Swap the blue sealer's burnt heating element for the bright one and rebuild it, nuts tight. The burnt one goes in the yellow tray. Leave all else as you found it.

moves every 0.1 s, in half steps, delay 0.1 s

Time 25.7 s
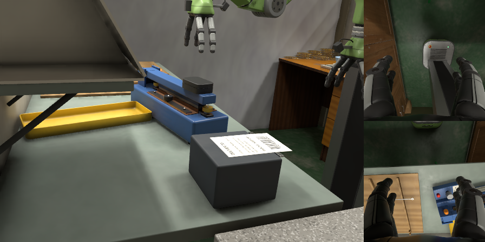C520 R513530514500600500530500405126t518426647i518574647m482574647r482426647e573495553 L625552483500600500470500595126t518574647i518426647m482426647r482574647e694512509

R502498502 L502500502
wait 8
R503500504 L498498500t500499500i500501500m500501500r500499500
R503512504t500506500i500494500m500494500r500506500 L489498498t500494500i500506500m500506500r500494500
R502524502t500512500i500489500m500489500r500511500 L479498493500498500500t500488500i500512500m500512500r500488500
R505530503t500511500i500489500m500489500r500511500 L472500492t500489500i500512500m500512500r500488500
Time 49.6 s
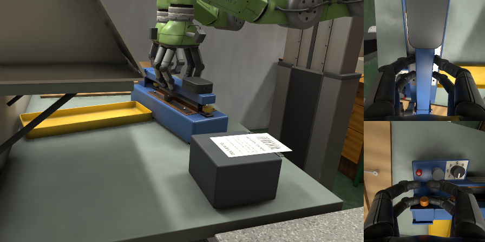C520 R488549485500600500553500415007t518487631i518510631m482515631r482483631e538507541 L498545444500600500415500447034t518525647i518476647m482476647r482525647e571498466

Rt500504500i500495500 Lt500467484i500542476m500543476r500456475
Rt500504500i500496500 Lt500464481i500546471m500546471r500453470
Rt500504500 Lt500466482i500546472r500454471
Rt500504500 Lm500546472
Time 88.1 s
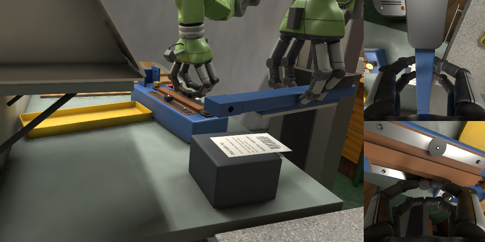C520 R509553450510598514421500562017t519484631i518516631m482507628r482493628e534494512 L550531382500600500553500415029t519522646i518478646m482477646r482522646e589490445

R499468506t500508496i500489495m500495498r500504498
R501464504t500507496i500490495m500497498
R501470504t500506497i500491496m500498499r500502499
R503482504t500504499i500494498m500501501r500499501
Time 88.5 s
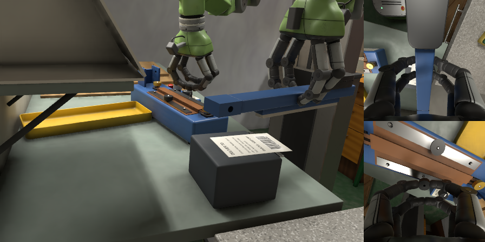C520 R509548451509599514418499557016t519484630i518516631m482506627r482494628e534491512 L550531382500600500553500415029t519522646i518478646m482477646r482522646e589490445

hold
Rt499504498m500501501
R500498502i500494497r500499500
hold
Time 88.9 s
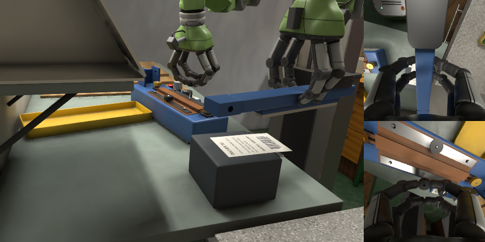C520 R509546450510598515418499557017t518484631i518517631m482508629r482493629e534490512 L550531382500600500553500415029t519522646i518478646m482478646r482522646e589490445

Rt500504498m500501500
R499496508498504500500
R489490520498516500500
R476480536500530500500
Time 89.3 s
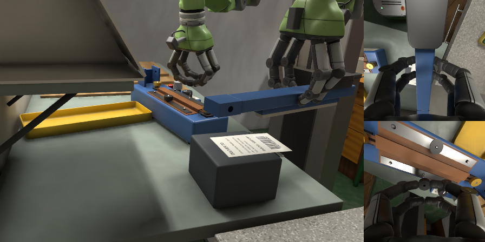C520 R509546451510599514419500558017t518484631i518517631m482508629r482492628e534490513 L550531382500600500553500415029t519522646i518478646m482477646r482522646e589490445

R457468560500552500500m500499500
R442462578500570500500m500499499r500501499
R432466592500584500500t500505497i500492496m500498499r500502499
R425476601502592498500t500506497i500491496m500497499r500503499
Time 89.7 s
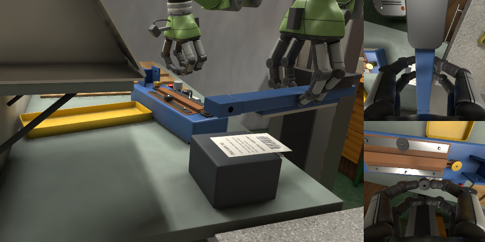C520 R501540461514599509443500582017t518484631i518517631m482508629r482492628e532490521 L550531382500600500553500415029t519522646i518478646m482478646r482522646e589490445

R422488606502596498500t500507496i500490495m500497498r500503498
R422496606502598500500i500489495m500496498r500504498
R422500606502598500500t500508495i500488494m500496497
R424502606502598500500t500507496r500504498
